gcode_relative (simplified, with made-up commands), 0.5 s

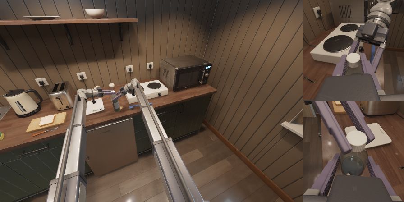R 977 -72 1062, 25 78 -57, 95 -31 0, 58. L 977 -70 1123, 28 -91 -32, -95 -30 0, 28. Camera 43 -34 1675, 74 -31 -60, -39 -92 0

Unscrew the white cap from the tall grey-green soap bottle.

T1 G91 G1 X-0.3 Y-0.5 Z0.2 A0.0 B0.0 C0.0 S53.4
T2 G91 G1 X-0.1 Y-0.9 Z-0.7 A0.0 B0.2 C33.8 S0.0
